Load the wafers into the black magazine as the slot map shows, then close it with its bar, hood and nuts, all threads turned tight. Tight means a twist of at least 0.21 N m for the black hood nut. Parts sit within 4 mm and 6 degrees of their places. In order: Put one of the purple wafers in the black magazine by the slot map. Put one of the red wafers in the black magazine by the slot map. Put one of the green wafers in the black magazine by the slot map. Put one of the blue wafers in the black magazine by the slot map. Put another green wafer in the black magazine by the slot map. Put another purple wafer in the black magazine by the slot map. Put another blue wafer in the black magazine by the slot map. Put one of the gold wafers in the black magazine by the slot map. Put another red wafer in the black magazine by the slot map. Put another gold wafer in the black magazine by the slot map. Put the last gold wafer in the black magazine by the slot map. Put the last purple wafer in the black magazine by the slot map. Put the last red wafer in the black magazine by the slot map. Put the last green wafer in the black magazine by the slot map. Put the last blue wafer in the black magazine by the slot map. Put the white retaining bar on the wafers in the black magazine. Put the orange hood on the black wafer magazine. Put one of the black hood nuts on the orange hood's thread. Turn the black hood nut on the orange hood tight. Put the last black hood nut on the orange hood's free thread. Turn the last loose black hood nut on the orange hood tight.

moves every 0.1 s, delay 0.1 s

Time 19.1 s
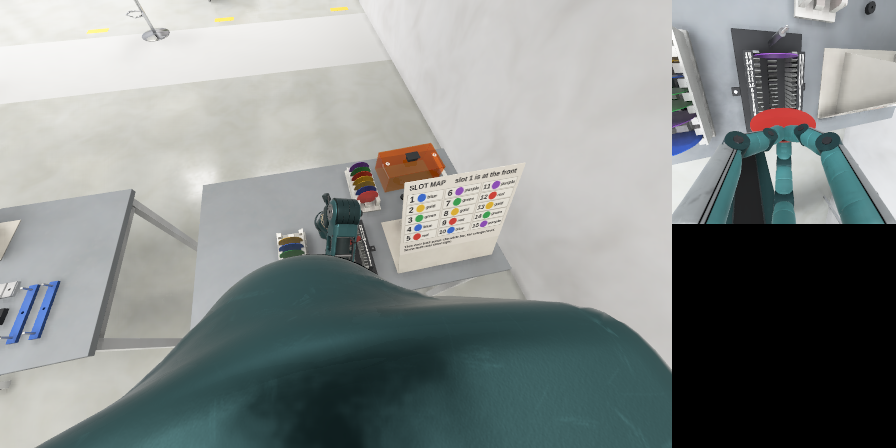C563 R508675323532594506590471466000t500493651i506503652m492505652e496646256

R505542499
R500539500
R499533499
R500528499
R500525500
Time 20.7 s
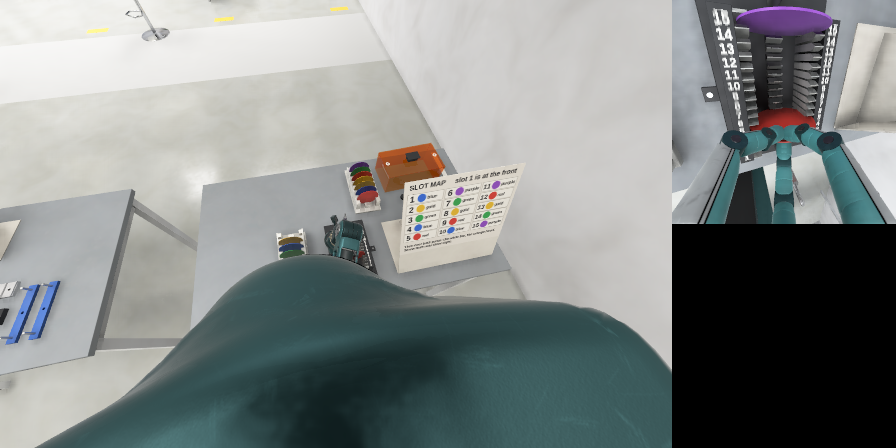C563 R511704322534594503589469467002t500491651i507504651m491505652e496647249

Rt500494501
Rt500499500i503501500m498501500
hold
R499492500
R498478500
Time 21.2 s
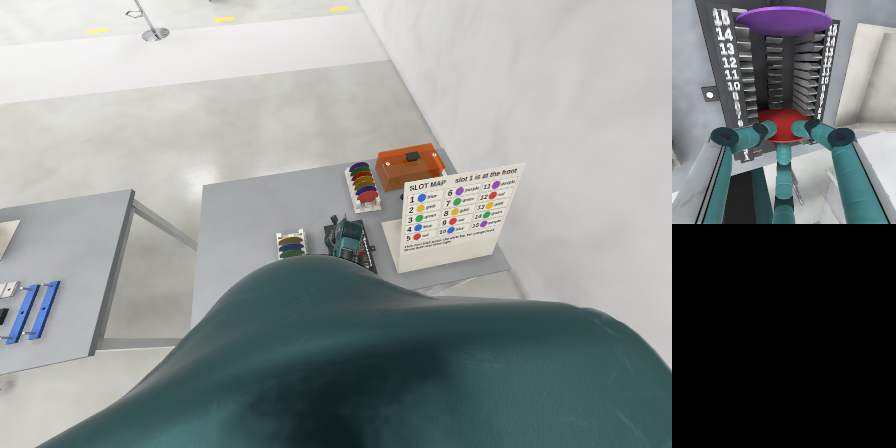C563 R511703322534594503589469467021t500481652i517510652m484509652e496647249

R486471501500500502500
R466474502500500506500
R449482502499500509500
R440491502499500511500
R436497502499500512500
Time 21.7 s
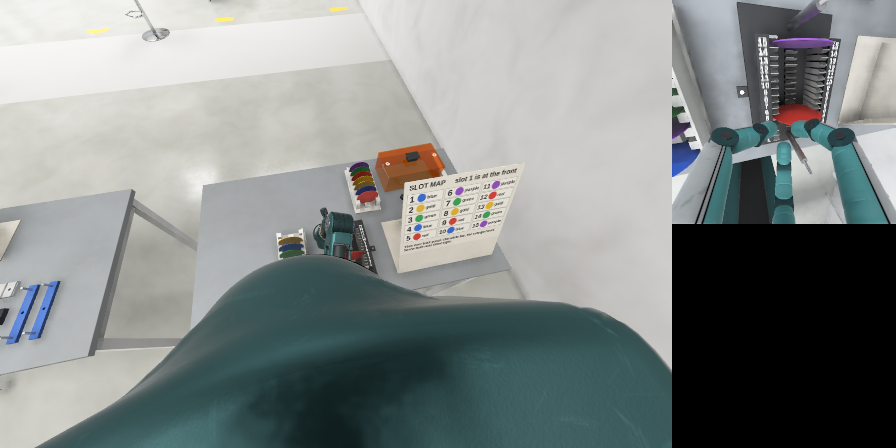C563 R495691323525597503592477468021t500482652i516509652m484509652e495647251

R435499502498500513500
R436501503498500513500
R438505503499500513500
R450511502500500510500
R469517501500500506500
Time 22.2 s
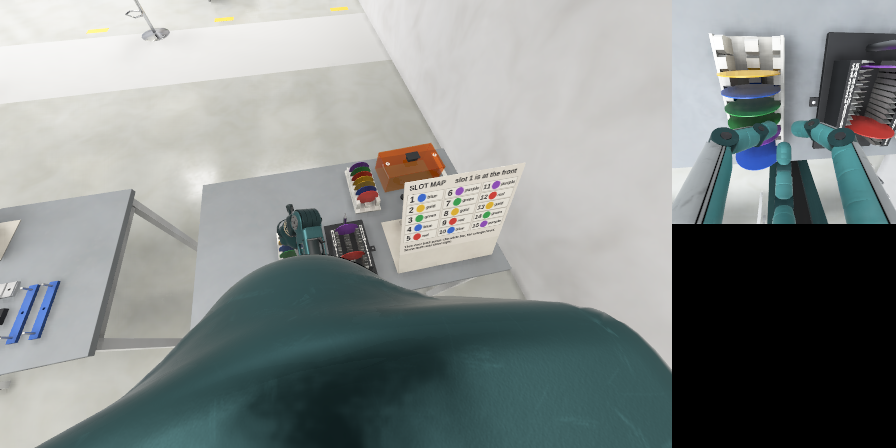C563 R460692324504600500595496468021t500482652i516509652m484509652e492646255

R485517500500500504500
R495509500
hold
hold
R500508501t500502500i498499500m501499500
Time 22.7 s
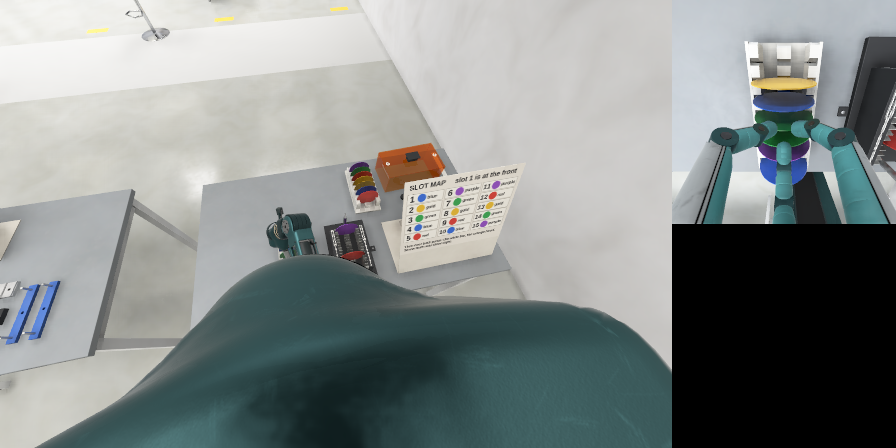C563 R454697324500600500595500468021t500482652i516509652m484509652e491646255

R500514501t500505500i497498500m503498500
R500513501
R500509500t500505500i496498500m503498500
Rt500505500i496498500m504498500
R500501500t500505500
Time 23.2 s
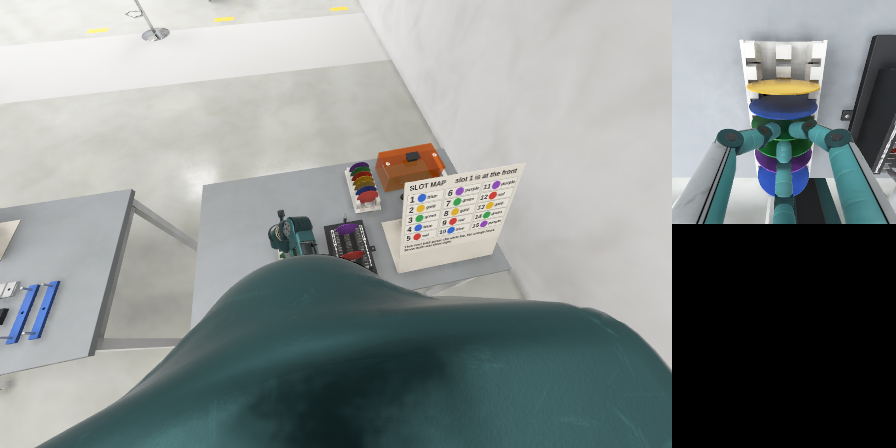C563 R454702324500600500595500468013t500487652i513508652m487508652e491646255

Rt500505500i496498500m503498500
R500498500t500505500i496498500m504498500
R500485500t500505500i496498500m502499500
R500469500t500501500i496498500m499500500
R500454500t500500499i495497500
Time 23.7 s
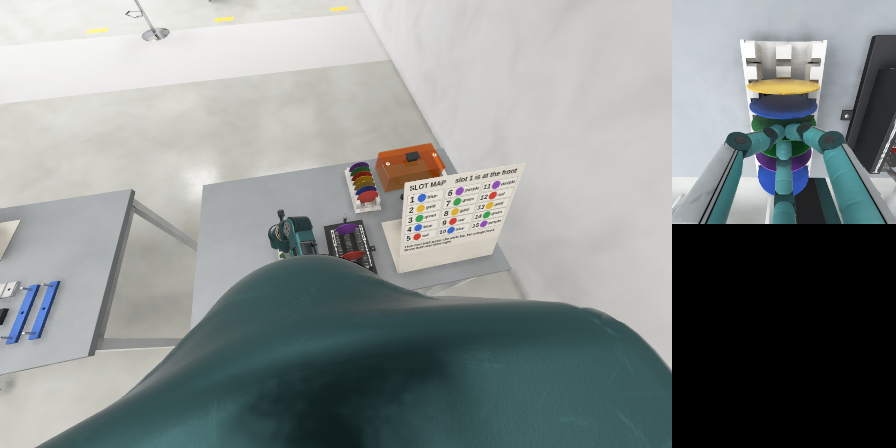C563 R454698324500600500595500468003t500493653i508505653m490506653e491646256

R500447500t500504498i497498498m505497498
R500453500t500509495i491495494m511493494
R500466500t500514493i487492490m516491491
R500483500t500514493i486492490m515492491
R500495501t500513493
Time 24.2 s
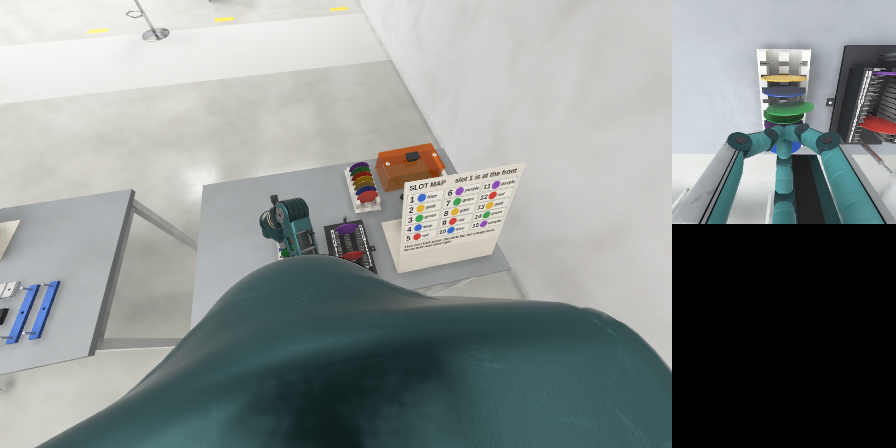C563 R454677324499600501595501468000t500494652i507504652m493504651e490645260

hold
R500500500
hold
hold
R500502500
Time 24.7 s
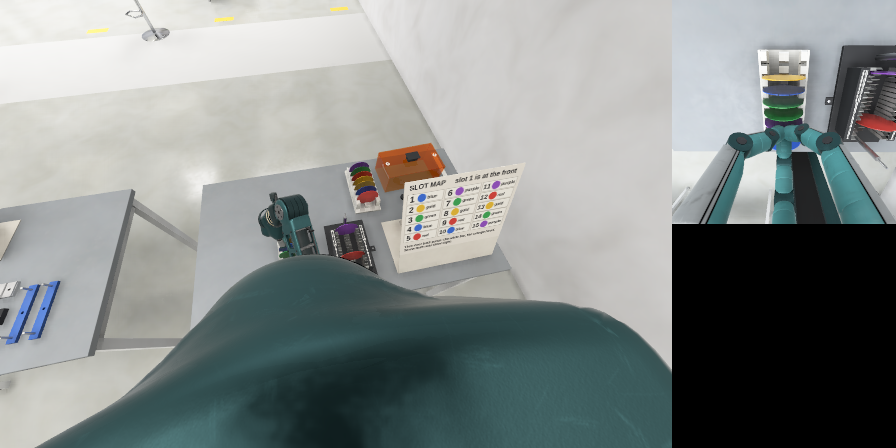C563 R454676324500600500595500468000t500494652i506504652m493504651e490645261

R500512500t500510494i489494492m510494493
R500525500t500500497i498499496m502499497
R500537500t500491500i507504500m493504501
R500543500t500488500i509505501m491505501
R500537500t500490501m492505502
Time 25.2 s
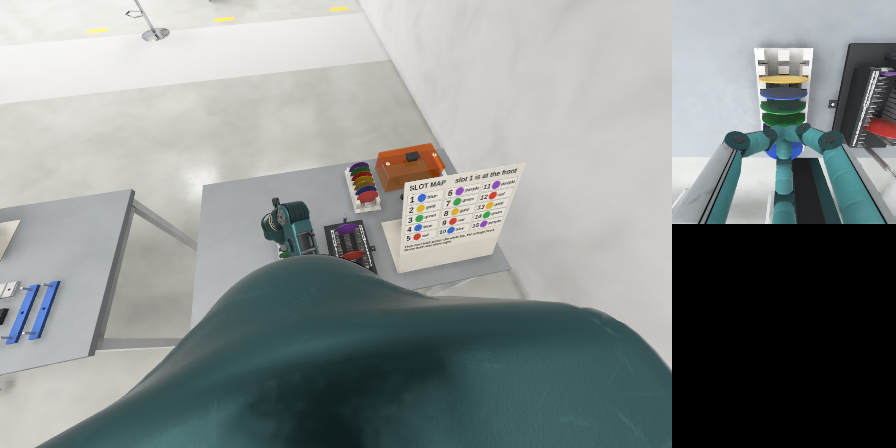C563 R454686324500600500595500468001t500492651i508504650m492505650e490646258

R500526500
R500513500
hold
hold
hold
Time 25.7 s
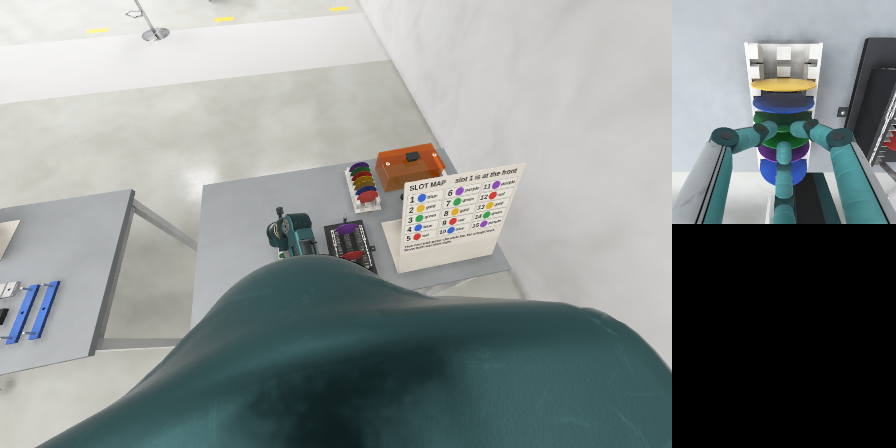C563 R454698324500600500595500468020t500482652i516509652m484509652e491646256

R500507500t500505500i496498500m504498500
R500513500
R500513500i496498500m504498500
R500509499t500505500i496497500m504497500
Rt500504500i496498500m504498500
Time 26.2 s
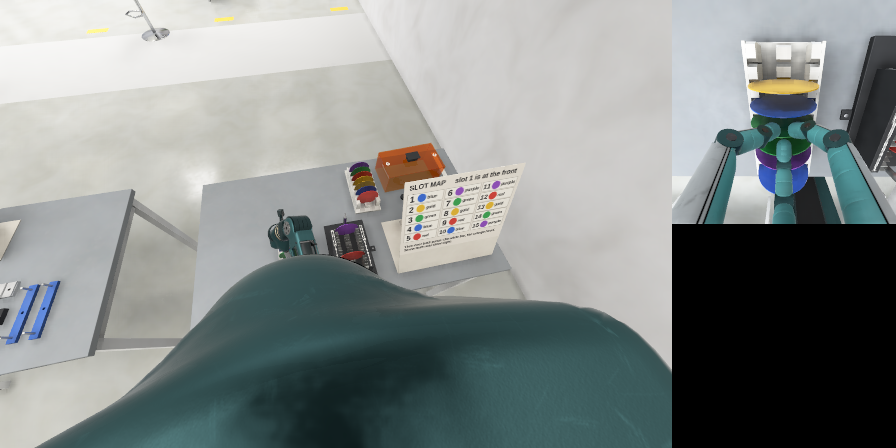C563 R454702324500600500595500468011t500487652i512507652m488507652e491646255

Rt500505500i496497500m504497500
Rt500505500i495497500m505497500
R500498500t500505500i495497500m501500500
R500485500t500502499i497498498m504498498
R500469501t500506496i492495494m510494494
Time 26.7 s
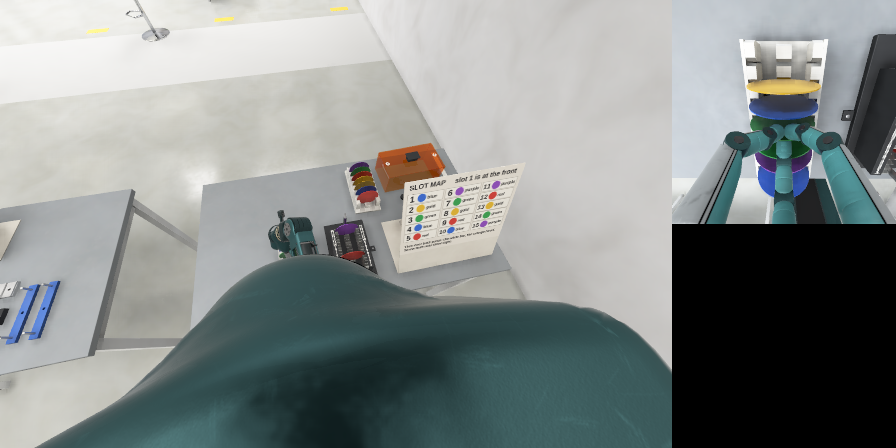C563 R454702324500600500595500468002t500492653i508504654m490506654e491646255

R499454501t500510493i487493490m515491490
R500447500t500511493i486492490m516490489
R500453500t500511494i486492491
R500467500m516491490
R500483500
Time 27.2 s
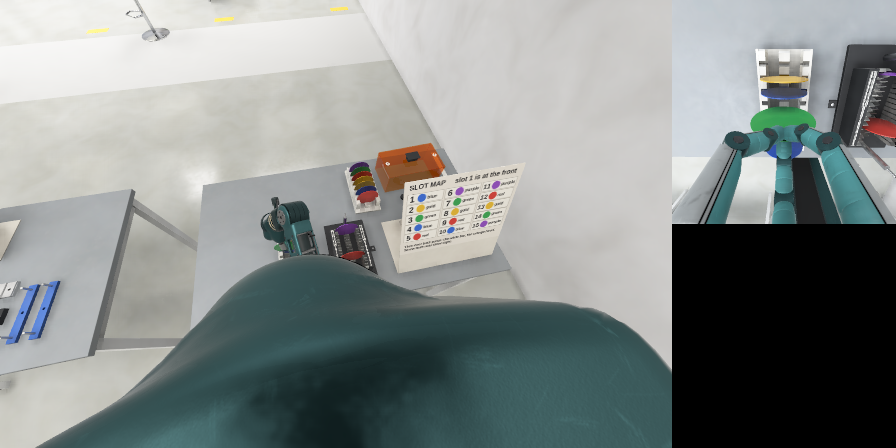C563 R454680324499600501595501468000t500493651i506504651m492505652e490645259

hold
hold
R500500500
R502499500
R514498498500501498500
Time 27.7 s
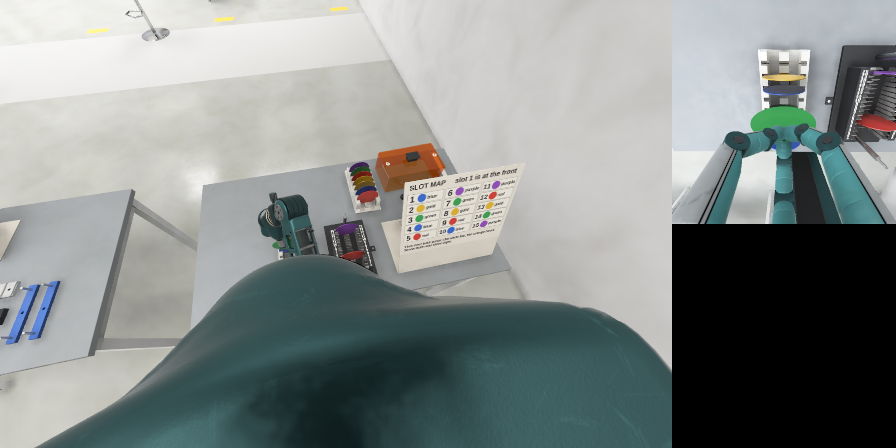C563 R454676324500600500595500468000t500493652i506504651m492505652e490645261

R529497496500501496500
R544496494500500493500
R555495492500500490500
R561494491501501488500
R562494491501501487500
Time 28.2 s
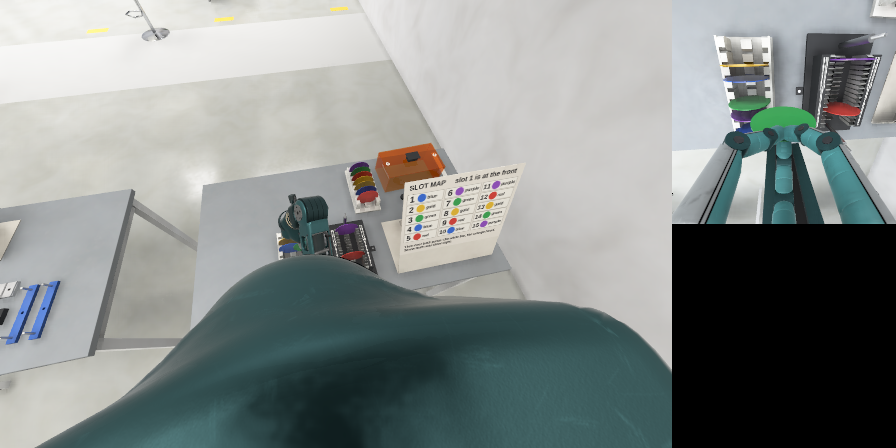C563 R479673320513599501594488467000t500493652i506504651m492505652e493646256

R562494491503501486500
R560497491504500487500t500511494m515491491
R555506492501500488500
R547517494496501491500
R528530497496501494500
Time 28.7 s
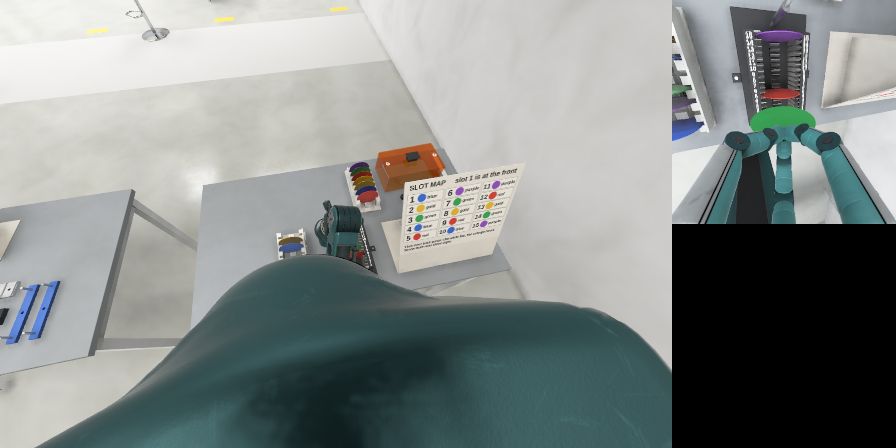C563 R509675316533594502589470466000t500493652i506504652m492505653e496646252

R510541500498500497500
R501542500499499499500
R499538500
R499532499
R500527499
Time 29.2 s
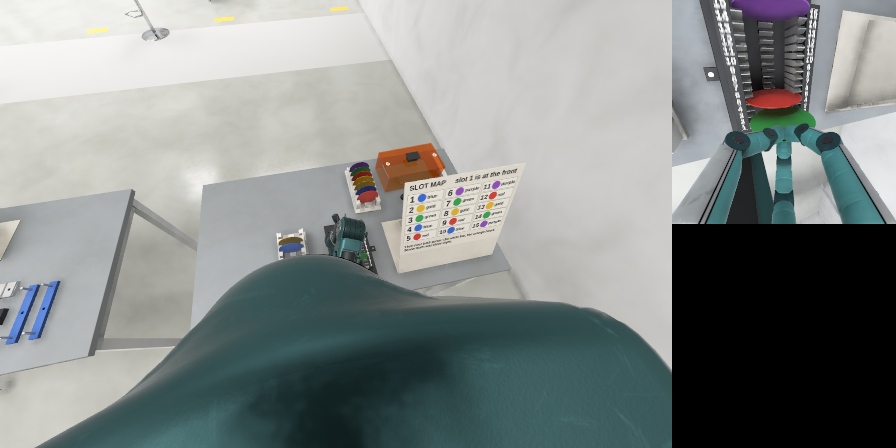C563 R512694316535594500588467467000t500493652i506504652m492505653e495647247

R500523500
R500520500
R500511500
R500503500
R499500500
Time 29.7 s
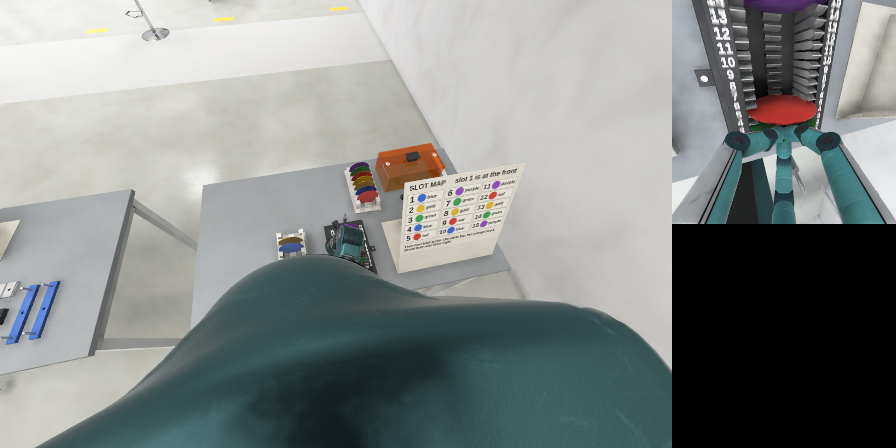C563 R512703316535594500588467467000t500493652i506504652m492505653e495647245

hold
R500500500t500508496i489494494m511493494
Rt500503499i496498498m504498498
Rt500499500i501500500m499500500
Rt500499500i501501500
Rt500498499i502501499m499501499
Rt500498499i502501499m499501499
Rt500494500i505503500m496503499
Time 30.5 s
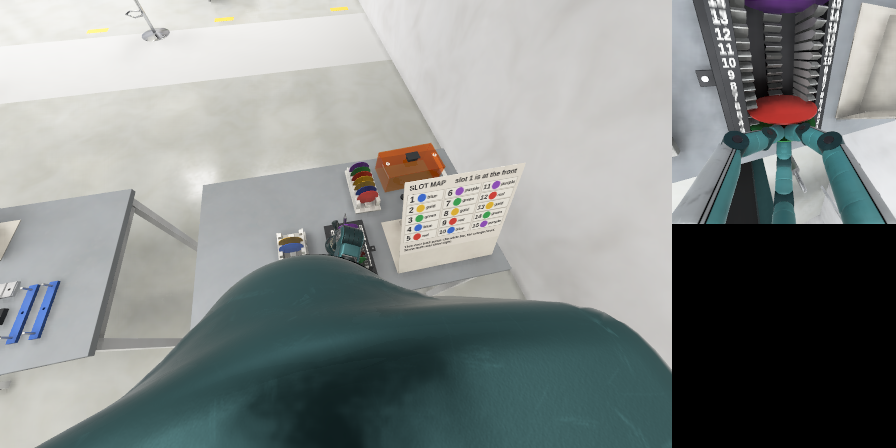C563 R512703316535594501588467467004t500491652i508505652m489506653e495647245

Rt500491501i507504501m494504500
Rm495503500
hold
R500498500i502501500
R499485500
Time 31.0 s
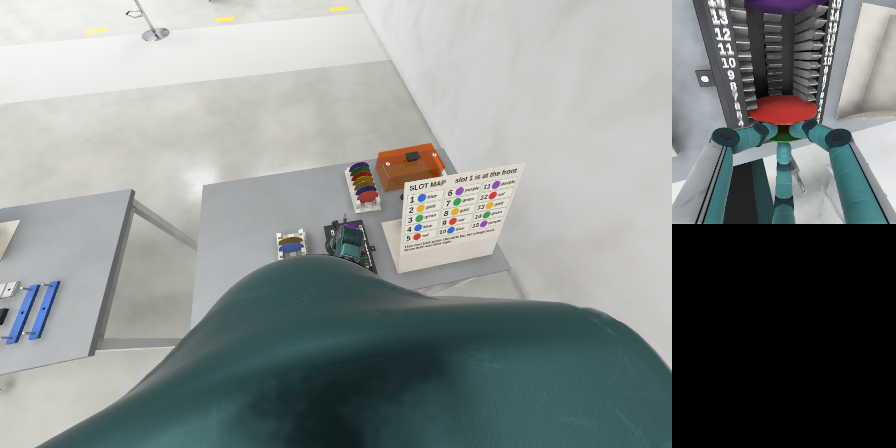C563 R512703316535594501588467467020t500482652i515509652m484509652e495647245

R494472498
R476471491500500502500m501500500
R457478484500500505500
R445488479501500506500
R440496477501500506500
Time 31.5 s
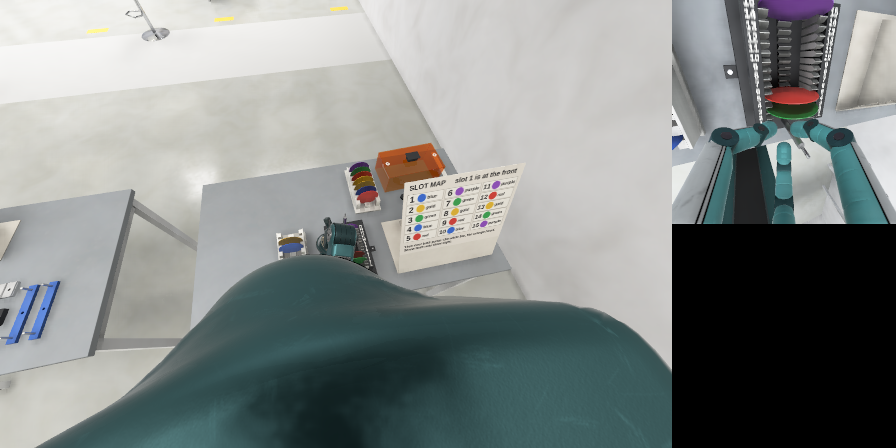C563 R502692312532595501590471467020t500482652i516509652m484509652e494647241

R438499477501499506500
R438500478500499507500
R439503478500500507500
R443508479501500507500
R459515485
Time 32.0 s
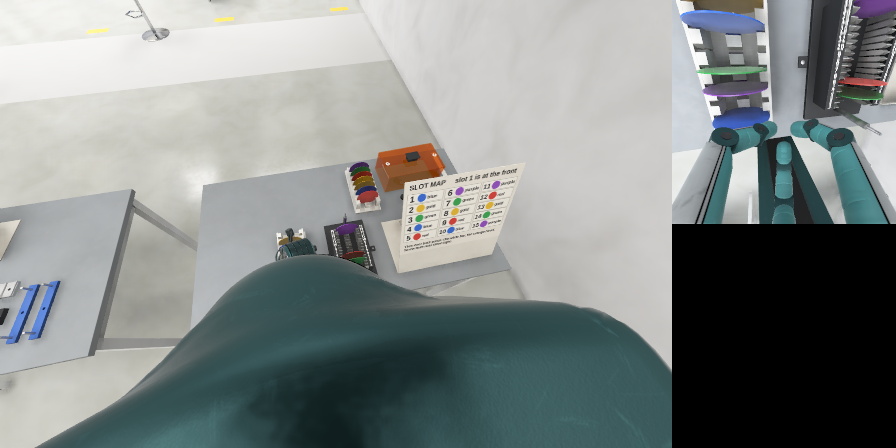C563 R469691301522598503592480467020t500482652i516509652m484509652e499646234

R478519492500500503500
R491514497
hold
hold
R500500500
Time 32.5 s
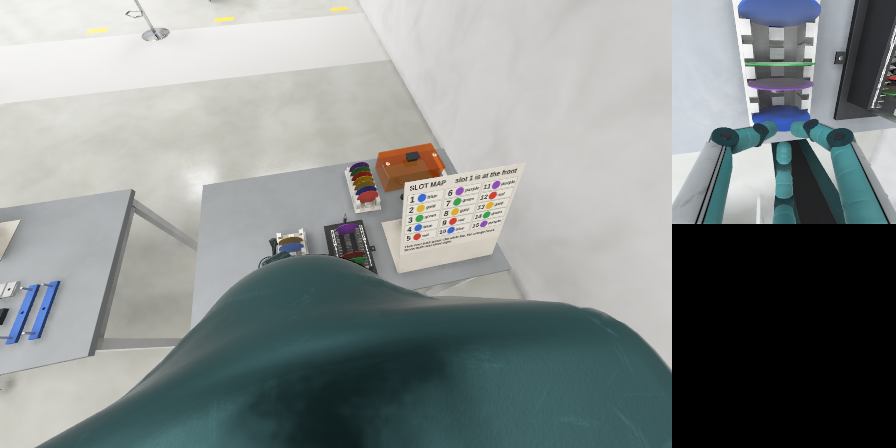C563 R458698296518598503593484467020t500482652i516509652m484509652e502646235

R499501500t500503500i498499500m502499500
R499508501t500505500i496498500m504498500
R499514501500499500500
R500513501t500505500i496498500m504497500
R500508501t500505500i496498500m504497500
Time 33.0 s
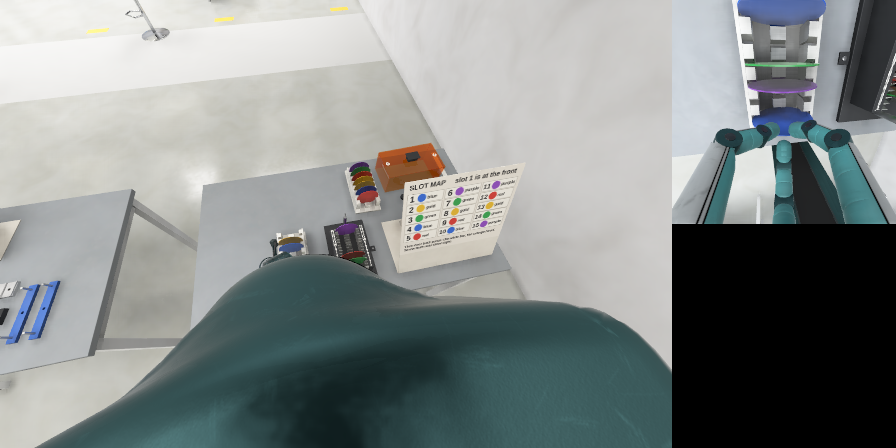C563 R457702296517598503593485468012t500486652i512507652m487507652e502646235

R500504500t500505500i496498500m504497500
R500501500t500505500i496498500m505497500
Rt500501500i496498500m501500500
R500497500t500499500i496497500
R500485500i495497500
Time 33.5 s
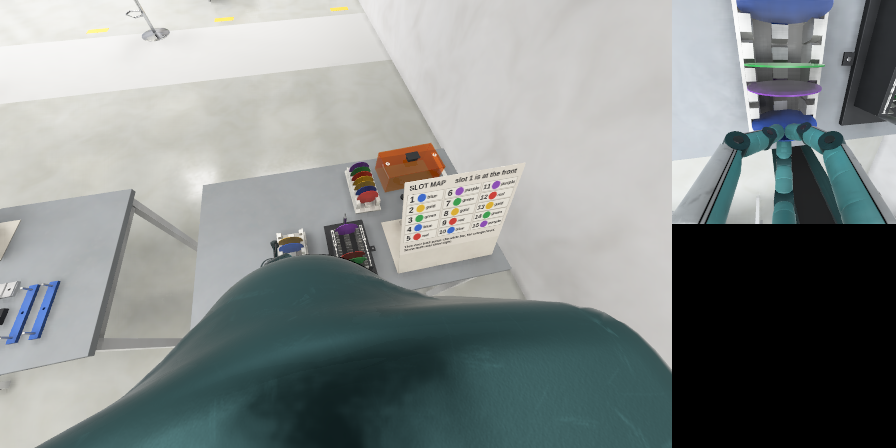C563 R457703296517598504594485468003t500491653i509505653m490506654e502646235

R500470500t500506497i494497496m509495495
R500454500t500511495i490494492m514492492
R500446500t500514493i486492489m518489489
R500453500
R500467500
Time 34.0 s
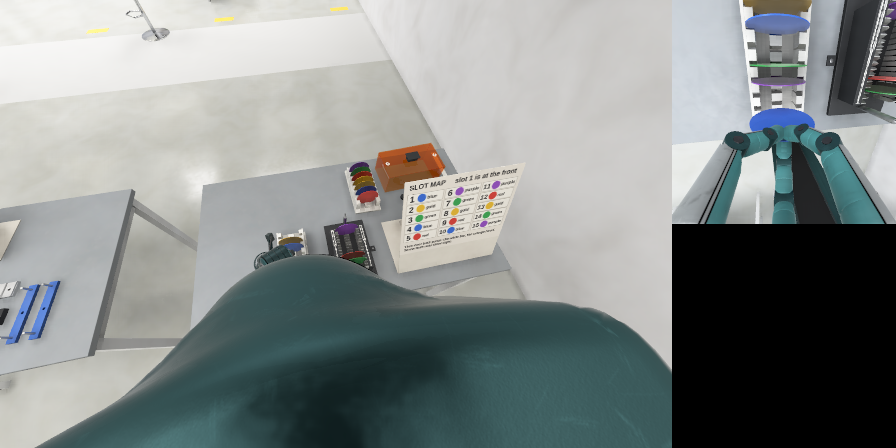C563 R457682296517598504594485468000t500493652i506503652m492505653e499646238

R500483500
hold
hold
hold
R511498508
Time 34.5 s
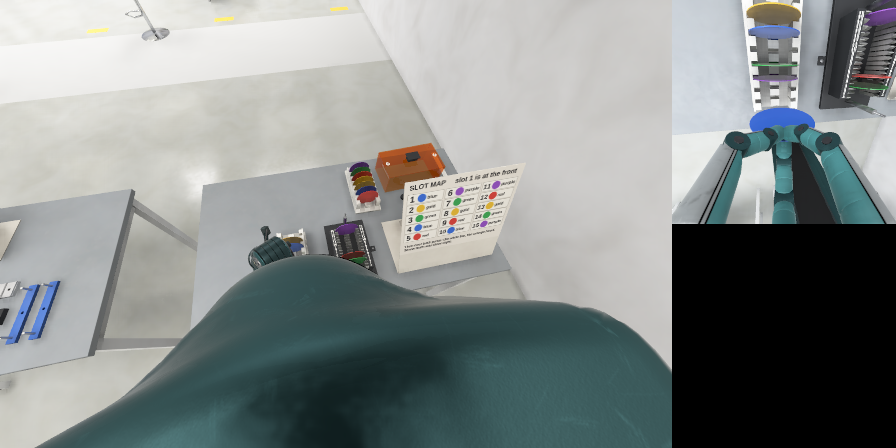C563 R457676296517598504594485468000t500493652i506503652m492505652e498647240

R523497518
R535496527499500500500
R543495533
R547494537
R548494537
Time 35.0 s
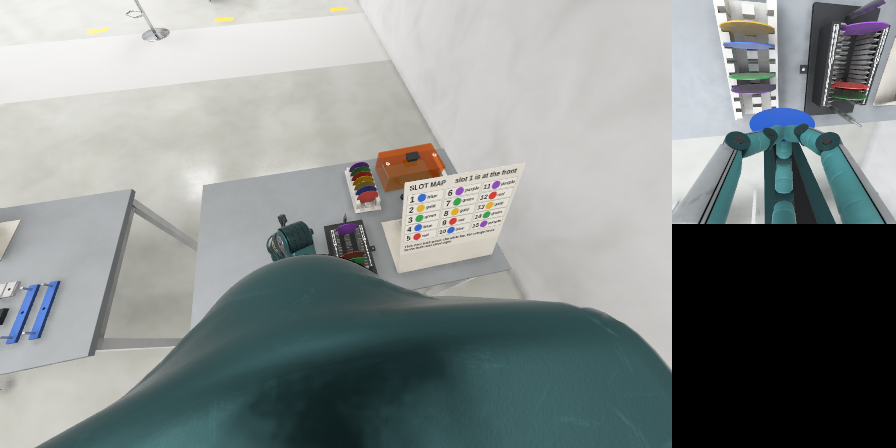C563 R471674307517599503594485468000t500493652i506503652m492505652e495647244

R548494537502500499500
R548494537504500499500
R548494536505500498500
R547497535504500498500
R540509531498500499500
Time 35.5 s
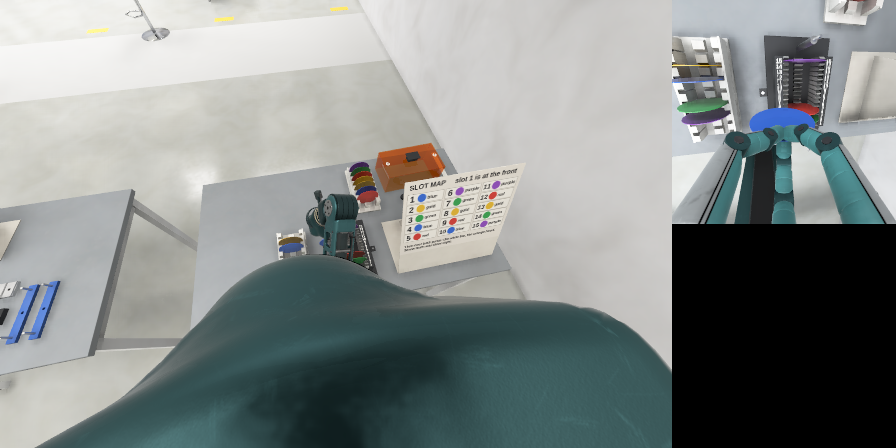C563 R500671329517598508594486467000t500493652i506503652m492505652e498645263

R531522525492500500500
R517534514493499499500
R505540504
R498540499
R498535498
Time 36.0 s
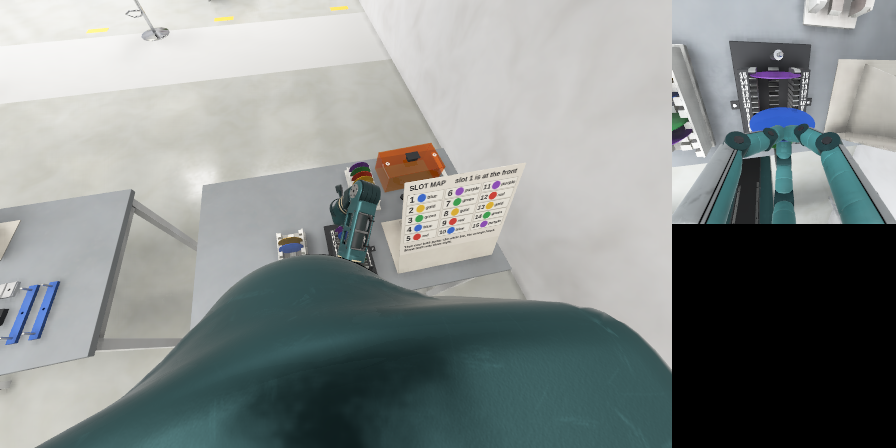C563 R511687337518598500594483470000t500493652i506503652m492505652e501643269

R499529499
R500525499
R500522500
R500519500
R500511500
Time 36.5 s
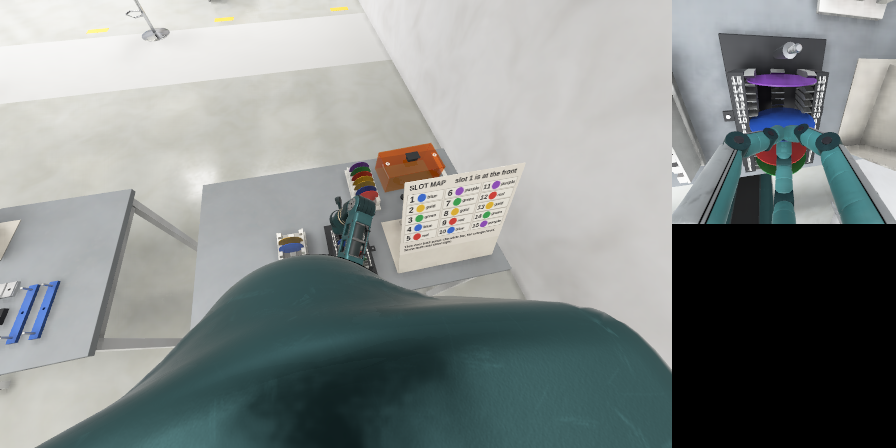C563 R510701337518598500594483469000t500493652i506503652m492505652e500643267

hold
hold
R500500500i487493491m516491490
Rt500506496i492496494m511494493
Rt500496499i502501498m501500497
Rt500490501i509505501m493504500
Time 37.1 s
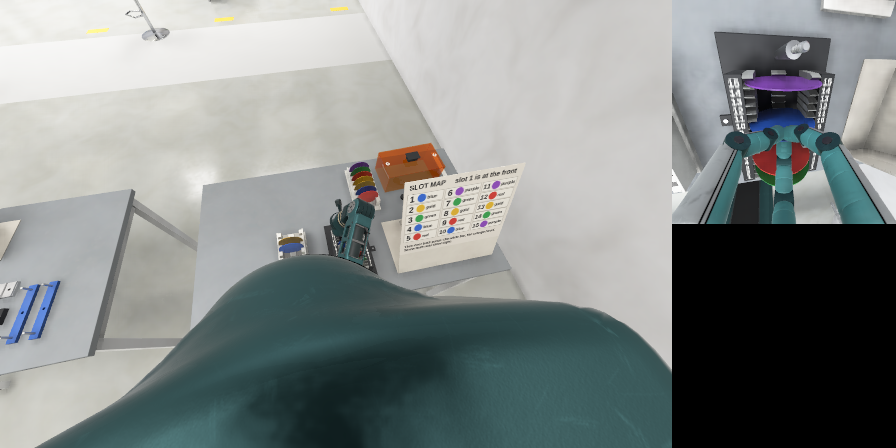C563 R510703337518598500594483469000t500492652i506504651m491505652e500644267

Rt500489501i510506501m492504500
Rt500490501i510506502m492504501
Rt500496500i505503501m496502501
Rt500499500i501501500
R500498500t500501500m501500500
